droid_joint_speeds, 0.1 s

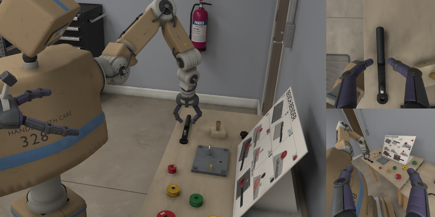R joints 78 51 -17 145 -58 22 -128, 267 -77 1248, 14 95 -30, 94 -22 -27, 126, tips 0 -74 146, 0 74 147. L joints 10 127 -61 121 -41 -1 -45, 106 628 894, -14 22 -97, 85 52 0, 35, tips 0 26 146, 0 -25 146. Torso joints 485. Base. Camera 900 -466 1599, -58 69 -43, 76 65 1

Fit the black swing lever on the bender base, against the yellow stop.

[0.00, 0.00, 0.00, 0.00, 0.00, 0.00, 0.00, 0.00, 0.000, 0.000, 0.000, 0.000, 0.000, 0.000, -0.03, -0.07, -0.02, -0.03, 0.03, -0.05, 0.00, 0.72, 0.000, 0.000, 0.000, 0.000, 0.000, 0.000, 0.000, 0.000, 0.000, 0.00]
